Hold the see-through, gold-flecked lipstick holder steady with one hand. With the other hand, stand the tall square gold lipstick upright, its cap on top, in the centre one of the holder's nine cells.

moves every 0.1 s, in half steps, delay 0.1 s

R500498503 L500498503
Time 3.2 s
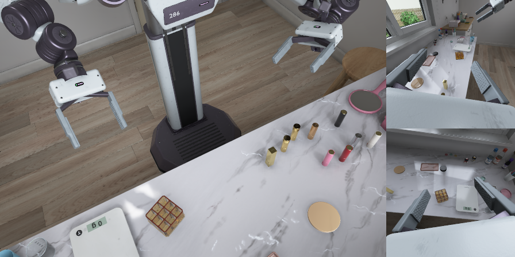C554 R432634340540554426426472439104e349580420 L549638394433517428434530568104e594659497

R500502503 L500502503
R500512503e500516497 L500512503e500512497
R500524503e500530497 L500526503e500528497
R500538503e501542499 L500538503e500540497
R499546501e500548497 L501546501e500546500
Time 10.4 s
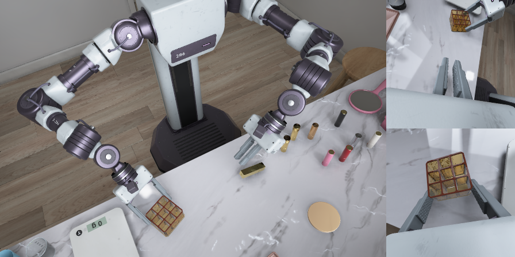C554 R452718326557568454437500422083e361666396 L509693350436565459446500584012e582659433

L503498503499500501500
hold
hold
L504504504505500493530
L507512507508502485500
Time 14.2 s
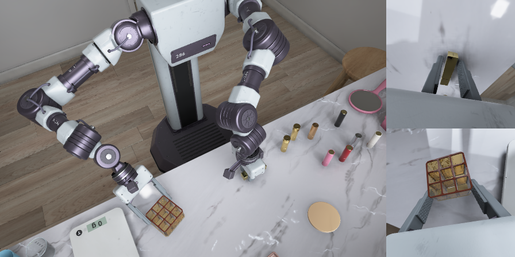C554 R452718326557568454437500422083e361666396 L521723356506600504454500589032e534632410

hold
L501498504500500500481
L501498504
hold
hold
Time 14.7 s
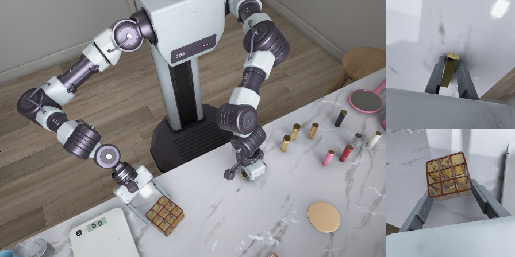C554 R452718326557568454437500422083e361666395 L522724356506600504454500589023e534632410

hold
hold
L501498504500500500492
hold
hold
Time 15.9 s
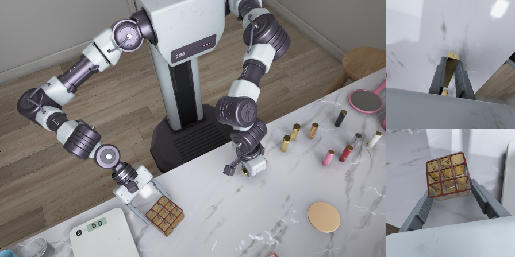C554 R452718326557568454437500422083e361666396 L522714356506600503454500589019e533626411

L479430492484496521500
L467450485478492529500
L456462478476492533500
L446472474476492533500
L442480472475492532500
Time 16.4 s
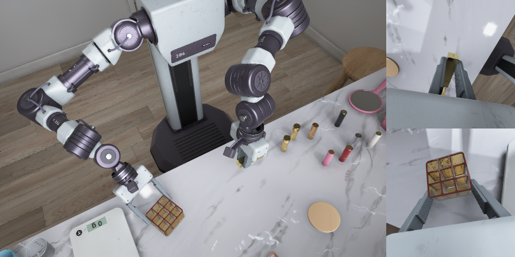C554 R452718326557568454437500422083e361666396 L515698353489599489450504586019e547615417

L439488472475492532500
L439492472475492532500
L440492471476492533500
L440492471475492532500
L440492471475492532500
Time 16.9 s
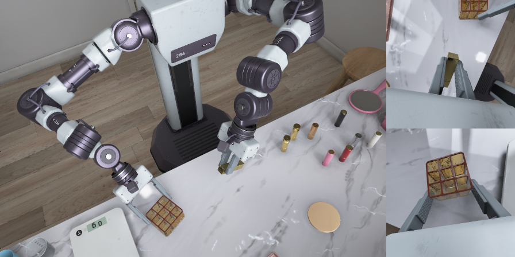C554 R452718326557568454437500422083e361666396 L500695345465588467442508581019e560623419

L442490472475492532500
L442490472473492533500
L444490472473492533500e516582499
L444490472475492532500
L444490472475492532500
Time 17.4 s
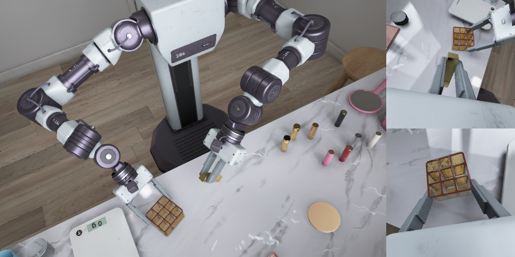C554 R452718326557568454437500422083e361666396 L483692336446563444433508574019e566643420

L443488474475492532500
L444488475475492532500
L446486474475492532500
L447486475475492532500
L447488475473492533500
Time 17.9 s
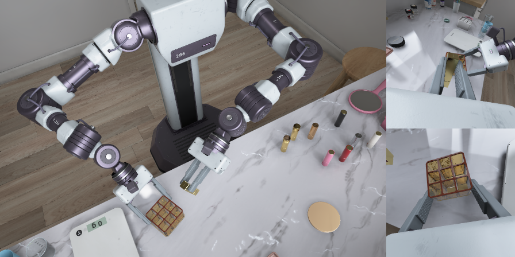C554 R452718326557568454437500422083e361666396 L470689328437534430427505568019e562662419

L446488477473492530500
L444496475479492525500
L443504477485494516500
L454518483491498508500
L469526490
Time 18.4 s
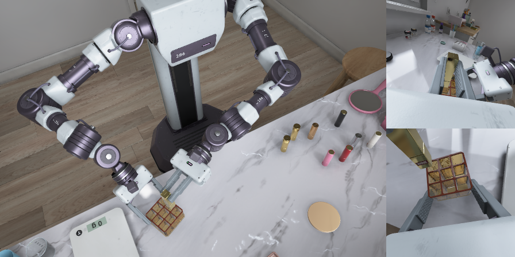C554 R452718326557568454437500422083e361666395 L456688321437508422422500563019e548678418

L486520497
hold
hold
hold
L500498503
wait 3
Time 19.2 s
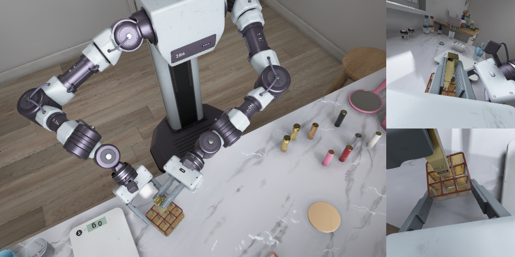C554 R452718326557568454437500422083e361666396 L453692319437507423422500563019e545679418

L499496501
hold
L501496501
hold
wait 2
L500504503
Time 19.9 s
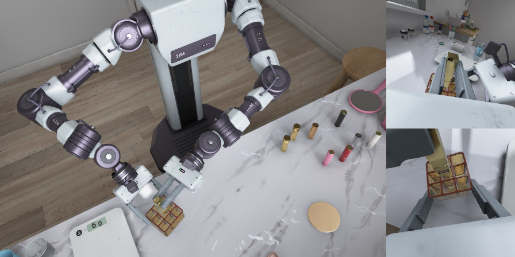C554 R452718326557568454437500422083e361666395 L453692319437507423422500563019e545679418

L501512504
L501524504500502500500
L501532504
L500538503
L500538503
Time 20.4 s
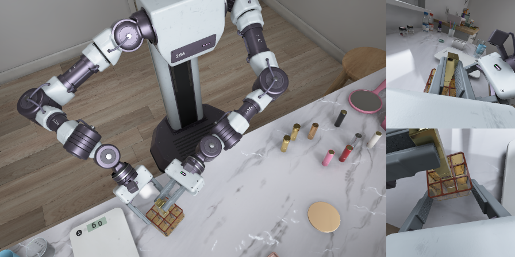C554 R452718326557568454437500422083e361666396 L453698319436507423423500564019e543683419

L501532501
L503520503
L503512503
L500508503
L500504503
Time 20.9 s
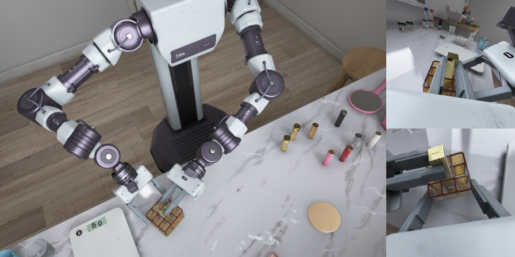C554 R452718326557568454437500422083e361666395 L453704319436507423423500564019e541685420

hold
hold
L501498501500500500516
hold
hold
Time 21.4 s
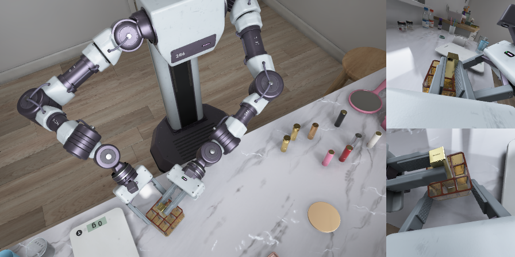C554 R452718326557568454437500422083e361666395 L453704319436507423423500564021e541686420

hold
hold
L501498504
R501498501500500500521 L504496507500500500512
L509492513
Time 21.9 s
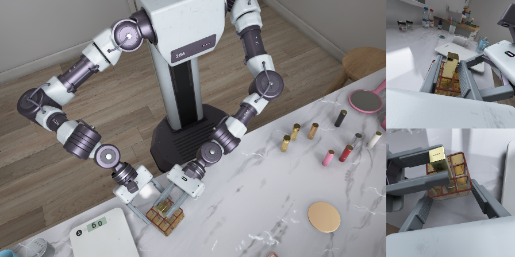C554 R452718326557568454437500422083e361666395 L453705319436507423423500564037e541686420

L516486520
L523482528
R497490506 L530478535
R493480510 L537478542
R484464518 L539480548
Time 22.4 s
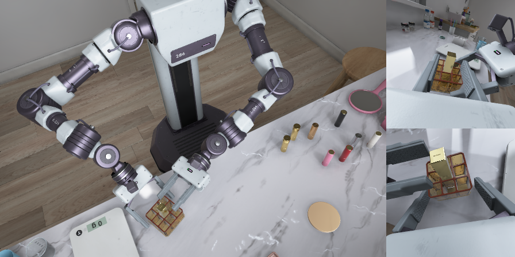C554 R451716327557568454437500422104e361665396 L459701327437507423423500564047e552685423

R475450526 L538484550
R465440530 L538488547
R463438531 L532490541
R468448530 L527494532
R474460524 L522494526e525494512
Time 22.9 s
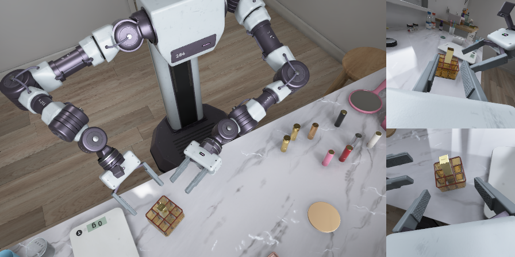C554 R443703333557568454437500422104e353648403 L468698337437507423423500564047e565685429

R484474518 L515496519e517494506
R493486510
R498496504
hold
hold
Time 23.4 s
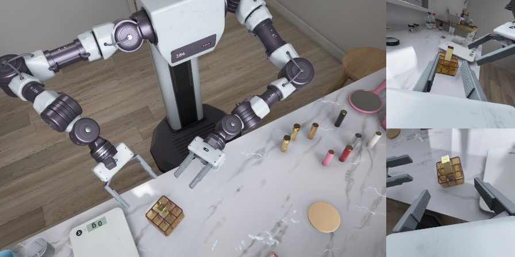C554 R441700335557568454437500422104e352641406 L469698339436507423423500564047e567684431

hold
hold
hold
hold
hold
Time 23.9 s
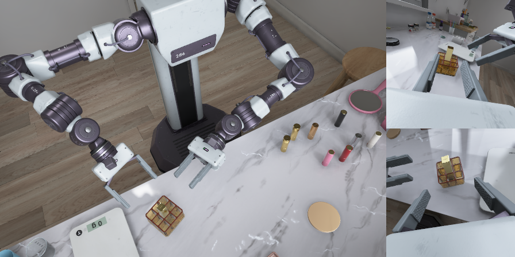C554 R441700335557568454437500422104e352642406 L469698339436507423423500564047e567684430

hold
hold
hold
hold
hold
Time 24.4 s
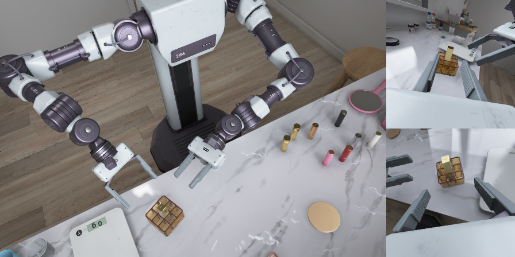C554 R441700335557568454437500422104e352642406 L469698339436507423423500564047e567684430

done
